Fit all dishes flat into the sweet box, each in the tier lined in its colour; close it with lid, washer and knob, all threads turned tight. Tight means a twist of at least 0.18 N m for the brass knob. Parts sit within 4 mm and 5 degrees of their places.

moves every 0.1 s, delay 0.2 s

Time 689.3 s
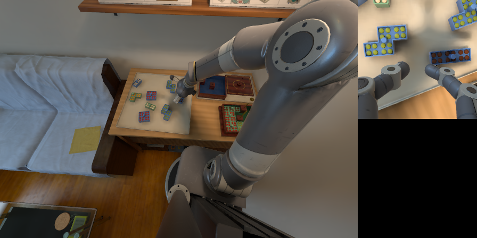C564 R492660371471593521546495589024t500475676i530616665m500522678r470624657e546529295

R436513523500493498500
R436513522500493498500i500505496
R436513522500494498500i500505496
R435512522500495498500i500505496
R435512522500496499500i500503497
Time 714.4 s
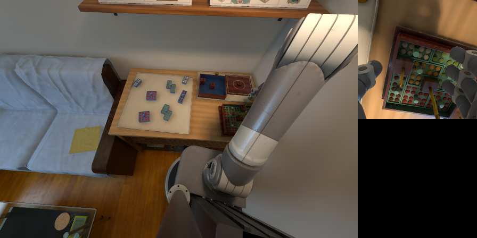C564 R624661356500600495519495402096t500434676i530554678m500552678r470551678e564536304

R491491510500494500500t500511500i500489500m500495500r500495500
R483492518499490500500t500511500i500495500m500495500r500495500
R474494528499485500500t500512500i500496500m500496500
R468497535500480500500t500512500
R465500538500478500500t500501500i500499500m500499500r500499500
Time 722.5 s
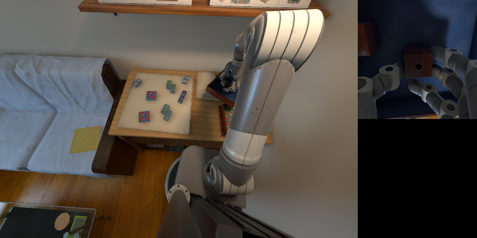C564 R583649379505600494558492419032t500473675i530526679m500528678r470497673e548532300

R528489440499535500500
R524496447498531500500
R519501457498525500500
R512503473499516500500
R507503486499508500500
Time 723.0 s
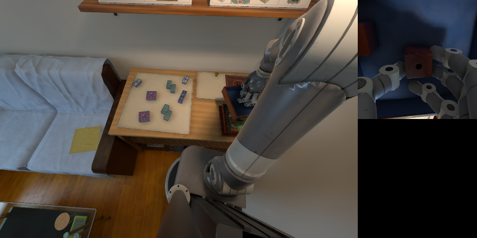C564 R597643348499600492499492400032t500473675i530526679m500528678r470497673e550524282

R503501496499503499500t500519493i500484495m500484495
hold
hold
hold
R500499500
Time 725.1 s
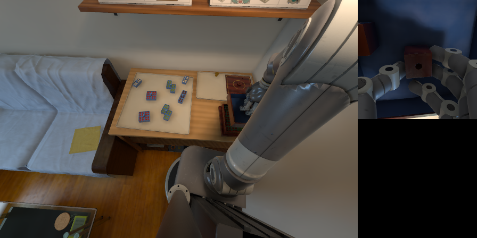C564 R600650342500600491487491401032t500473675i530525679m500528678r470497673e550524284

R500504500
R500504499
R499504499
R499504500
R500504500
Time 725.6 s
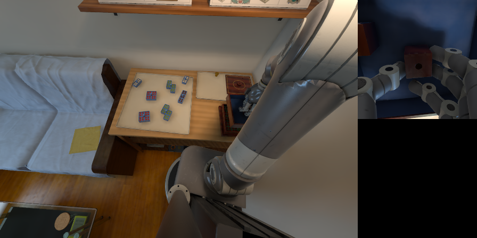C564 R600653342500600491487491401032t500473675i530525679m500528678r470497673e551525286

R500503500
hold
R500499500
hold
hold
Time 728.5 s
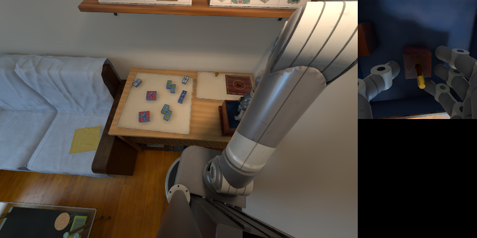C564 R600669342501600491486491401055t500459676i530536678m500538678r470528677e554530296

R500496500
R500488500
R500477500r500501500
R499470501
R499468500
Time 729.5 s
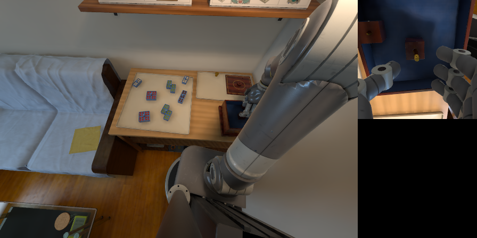C564 R600652342501600491486492401053t500461676i530537678m500537678r470536678e551525285

hold
hold
Rt500498501i500504501m500503501r500505501
Rt500485505i500522503m500515504r500521503
Rt500465505i500556497m500533504r500555498
Rt500453500i500573484m500546500r500572486
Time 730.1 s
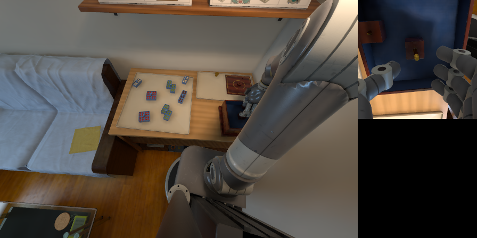C564 R600652342501600491486491401055t500460676i530539678m500538678r470539679e551525285

Rt500460496i500555484m500535497r500564477
Rt500476495i500533484m500523496r500529486
Rt500488496i500517488m500510497r500515488
Ri500510492r500508493
hold
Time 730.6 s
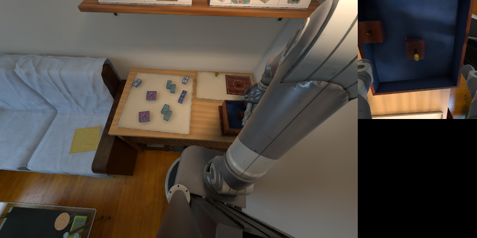C564 R600652342501600491486491401152t500411677i530617664m500588679r470617664e551525285

R499500501t500507499m500492500
R498501502500498500500t500511500m500488500
R494502507500495499500t500511500m500489500
R488503513500490499500t500509499m500490499
R482504520500485499500t500508499m500489499
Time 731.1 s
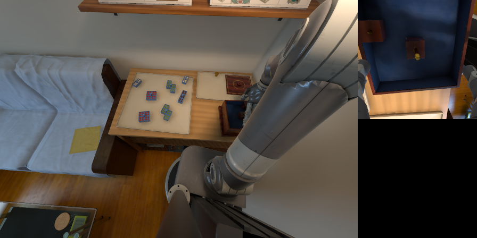C564 R599653343501600491489491401140t500417677i530625657m500580679r470624657e551525286

R478504525500481498500t500507500m500489500
R476504528501479498500t500506500m500488500
R474505528501478498500t500507500m500487500
R475505529501478498500t500507500m500488500
R474504529501478498500t500508499m500488500
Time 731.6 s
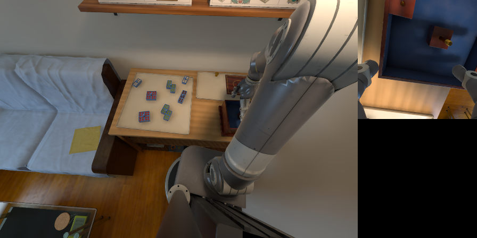C564 R588655355507599493521491403114t500427676i530625657m500564678r470624657e547527291

R474505528502478499500t500508499m500488500
R475505528502478499500t500509500m500488500
R475505528502478499500t500509500m500488500
R475505529502478499500t500510500m500488500
R475505528502478499500t500510500m500488500
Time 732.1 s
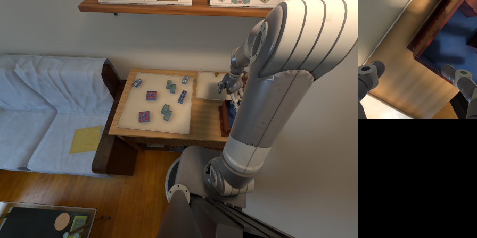C564 R574658371512599498559492420084t500438676i530625657m500546678r470624657e543530297

R475505528503478499500t500510500m500488500
R475505528503478499500t500512500m500488500
R475504527502478499500t500512500m500489500
R476504528502478500500t500512500m500495500
R476505528503478500500t500512500m500496500
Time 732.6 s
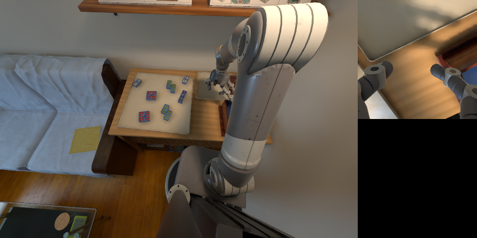C564 R560660387513599507587492451052t500452676i530625657m500528678r470624657e540534304

R476505528503479500500t500512500
R475505528503479500500t500512500
R475505528503478501500t500505500
R476505529503478501500t500505498i500499501m500491497r500498502
R477505528502478501500t500503500i500500499m500500501r500501500e508513516
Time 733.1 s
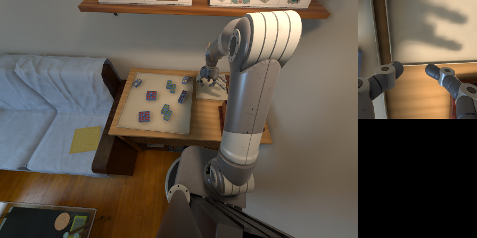C564 R546663403509598516599493491031t500469676i530625657m500523678r470624657e540539312

R476505528502478501500t500504499i500499500m500495499r500500501e509514517
R476505529503478501500t500510498i500497503m500488496r500494505e508516517
R475505529503478501500t500500501i500503497m500502500r500499500
R476505528502478502500t500501501m500507502r500503497
R476505528502478502500m500510503r500505496
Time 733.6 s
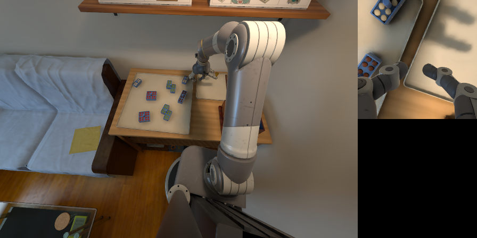C564 R533666417500598520595494529019t500474675i530620661m500516677r470623659e543546319

R477505529502479502500r500505496
R476505529502479502500r500505496
R479505526502480502500r500503497
R482505522502483502500
R487505516501488502500
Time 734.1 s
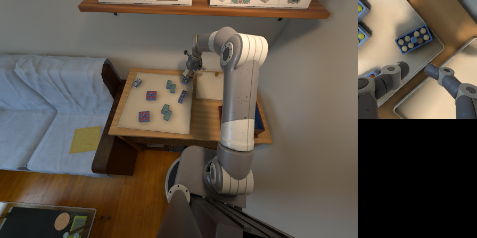C564 R520668433489597521575494565024t500475676i530624657m500522678r470623659e546559331

R493505509501494501500
R497504504501497501500
R499504500
R500505500
R500505500
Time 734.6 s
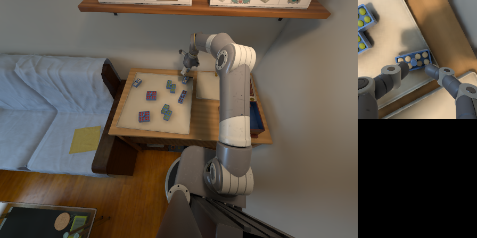C564 R513671440483597519561495579024t500475676i530624657m500522678r470625657e546569337

R500504500
R499505499
R499505499
R501505500
R501504500
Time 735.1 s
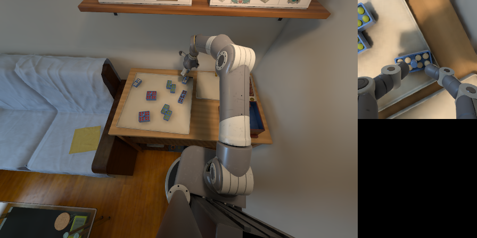C564 R513674440482596520561495579024t500475676i530624657m500522678r470625657e546570338

R501504500
R500503500
R500502500
R500501500
hold
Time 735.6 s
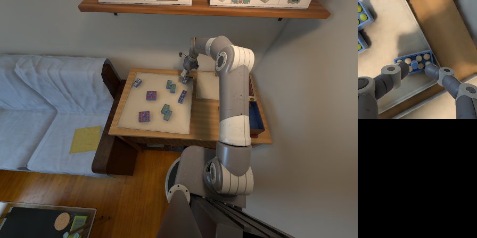C564 R513676440483596520561495579024t500475676i530624657m500522678r470625657e546571338

hold
hold
R500502500
R500506499
R500512499
R501516499t500504500m500496500
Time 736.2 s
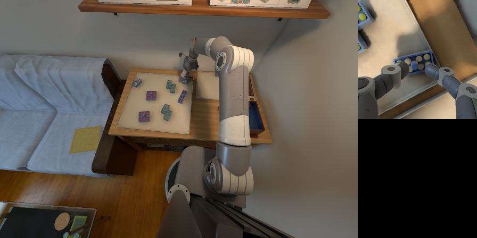C564 R513678440483596520561495579024t500475676i530624657m500522678r470625657e546572338

R500514499t500505500m500495500
R500508500t500505500m500495500
R500503500t500505500m500495500
Rt500505500m500495500
Rt500505500m500495500
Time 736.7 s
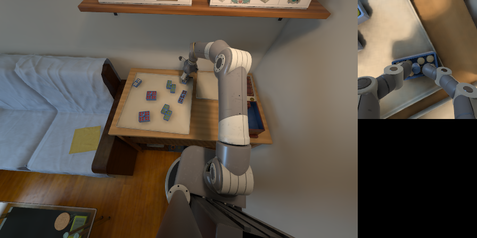C564 R513683440482596520561495579014t500480676i530624657m500517678r470625657e546574340

Rt500501500m500498499
Rt500508497i500497503m500486494r500497503
Rt500516492i500493506m500474487r500493506
R501499500t500522489i500493506m500467482
R501491499i500492506r500492506
R503481496t500519492i500492506m500470485r500492506
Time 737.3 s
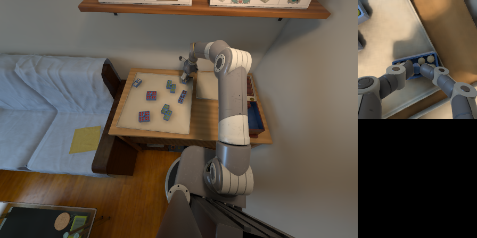C564 R513683440482597519561495579008t500483675i530619662m500514678r470619662e546574339

R509475486500499500500t500513495i500492506m500478490r500492506
R517474474500498500500t500510496i500492505m500483493r500492505
R526475461500496500500t500513495i500492505m500480491r500492505
R533478451500495500500t500515494i500492505m500476489r500492505
R537480445499495500500t500517493i500492505m500473487r500492505
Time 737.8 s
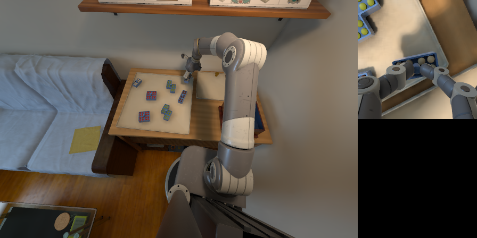C564 R521671429482596520558494581008t500483675i530607670m500514678r470608670e552559330

R538481443499494500500t500519491i500492504m500470484r500493504e530463458
R539482443499494500500t500522490m500467482
R539483443498495500500
R538484443498495500500i500496501r500498501
R538485444499494500500t500521490
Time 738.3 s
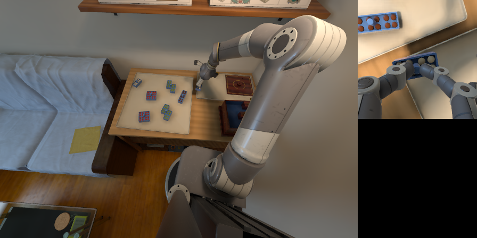C564 R541661399481596518550494586007t500483675i530597675m500513678r470599675e566538306

R539485444499494501500
R540486443498494501500
R539488443498494500500
R538490444499495500500
R538492444499495500500
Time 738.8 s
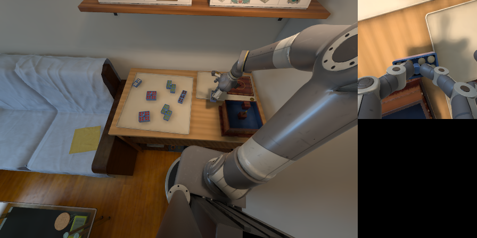C564 R563654368479596516541494591007t500483675i530594676m500513678r470598675e568526280

R538495445498495500500
R533499453498495500500
R526502463499496500500
R517504476499497500500
R508504488
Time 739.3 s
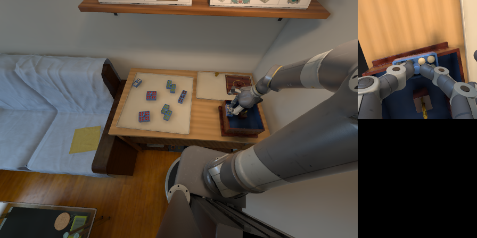C564 R581652341478597514533494594007t500483675i530594676m500513678r470598675e561521265

R503503496
hold
hold
R500499501
hold
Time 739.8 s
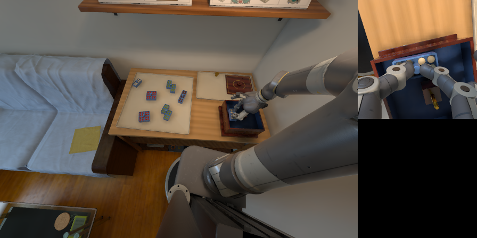C564 R583653338478597513532495595007t500483675i530594676m500513678r470598675e562521265

hold
R500501500
R501504500500499501500
R501509500500498501500
R501514500500498500500
R501516500
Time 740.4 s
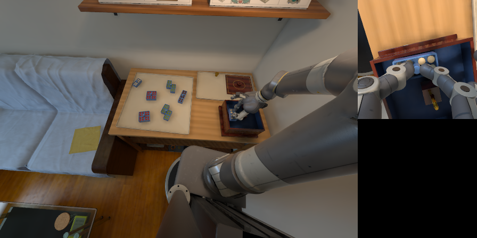C564 R584655338477596512531495595007t500483675i530594676m500513678r470598675e564522266

R500517499500499500500
R500516499
R500515500t500519491m500471485r500499500
R500510500t500520491m500469484
R500505500t500518492i500500501m500472486r500499500
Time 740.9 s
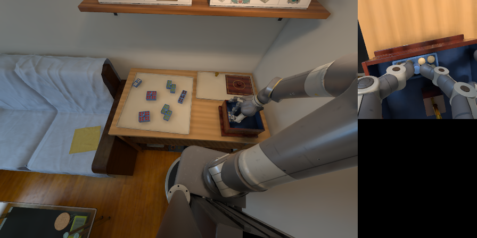C564 R583664338476596512529495596007t500483675i530594676m500513678r470598675e572524270

Rt500517493m500474487r500497501
Rt500511495i500497501m500482492r500496502
R500500500t500509497i500498501m500485494
Rr500499500
Rt500510496i500502499
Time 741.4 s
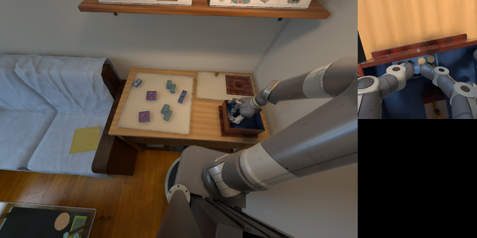C564 R584666338477597512529495596008t500482676i530592677m500514678r470593677e573525271

R500499500
R500497500
R500492500
R500487500
R500483500
R500482499
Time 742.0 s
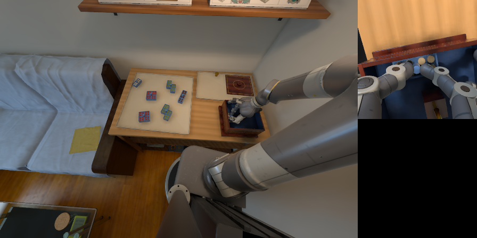C564 R584664338477597512529495596008t500482676i530594676m500514678r470593677e570523269

R500483499
R500486500
R500491501t500512495m500481492r500501500
R501496501t500515494m500478490
R501498500t500517493m500475488
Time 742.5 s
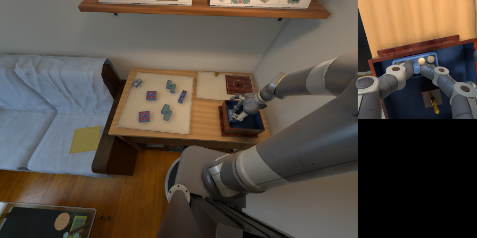C564 R584655338477597512529495596008t500482676i530594676m500514678r470593677e564521266

Rt500519492m500472486
Rt500521490m500469483
Rm500467482
hold
R500502500501500501500t500521490
R500504499502500501500
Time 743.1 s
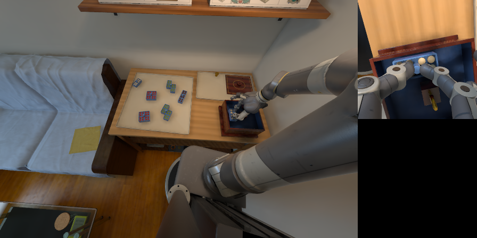C564 R584654338477597512529495596007t500483675i530594676m500514678r470595676e564521266

R500509499
R500514500501500500500
R500517500
R500517500e517505504
R500516500e517505505
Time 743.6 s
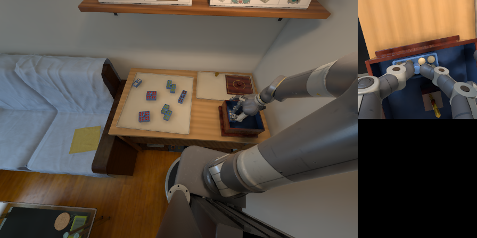C564 R584660338476596514529494596007t500483675i530594676m500514678r470595676e568523268

R501515500
R500511500
R499506499
hold
hold
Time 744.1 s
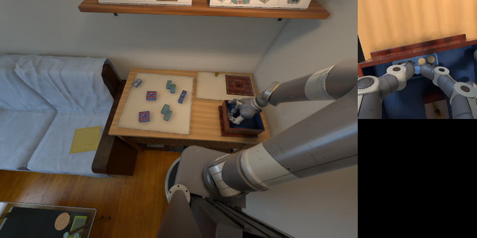C564 R584666338476596514529494596007t500484675i530594676m500514678r470594676e574525270

R500503500
R500501500
R500497500
R500491499
R500484499t500518492m500470484
R500481500t500513495i500498501m500478490r500498501
R500483501t500509497m500484494r500497501
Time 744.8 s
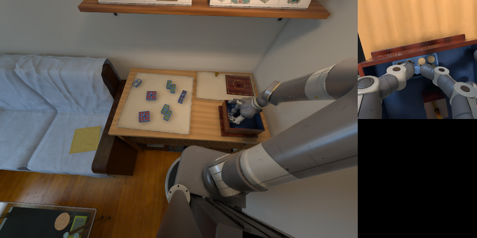C564 R584664337476596514529494596007t500484675i530594676m500514678r470594676e571523268

R500487501i500499501r500499500
R500492500t500511495i500501500m500483492
R500496499t500513494m500479490r500502499
R500498500t500515493m500476488
Rt500517492m500473486
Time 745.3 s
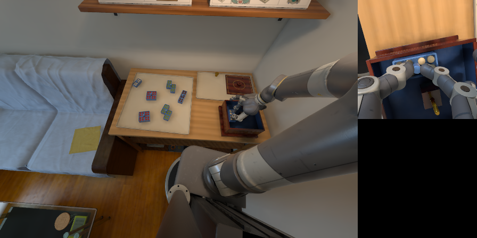C564 R584657338476596514529493596008t500483676i530594677m500514678r470593677e566522266

Rt500519491m500470484
Rt500521490m500467482
hold
R500500500499500501500
R501500500498500503500
R501500500496500506500
R502500500495500507500
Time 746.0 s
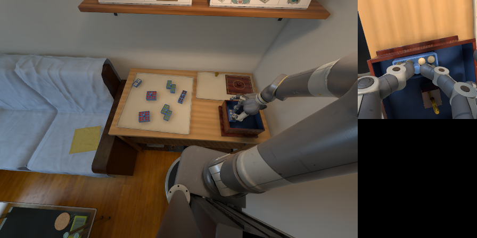C564 R584656338475596513529495596007t500483675i530594677m500514678r470594676e567522266

R502500501495500507500
R501501501495500507500
R500506500497500505500
R500512500
R499515500499500501500
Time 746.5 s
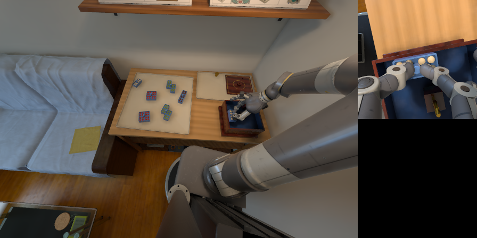C564 R584657338463593505529507596007t500483675i530594677m500514678r470594676e577526270

R500517500
R500518500500500500500
R499517500
R499511500
R501508500t500520491m500472486
